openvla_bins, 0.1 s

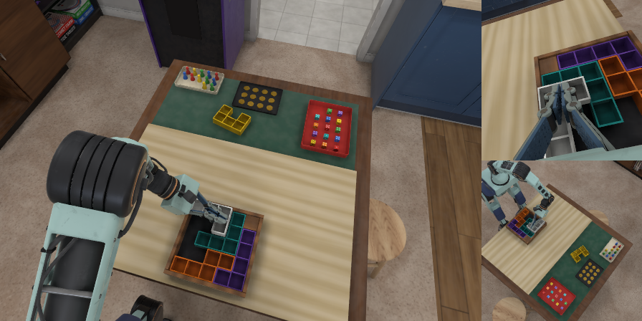R -63 173 820, 67 52 53, -26 83 -49, 2. Base. Camera 896, 1 -50 -87

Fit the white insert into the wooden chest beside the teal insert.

128 130 131 128 128 128 0 128 128 128
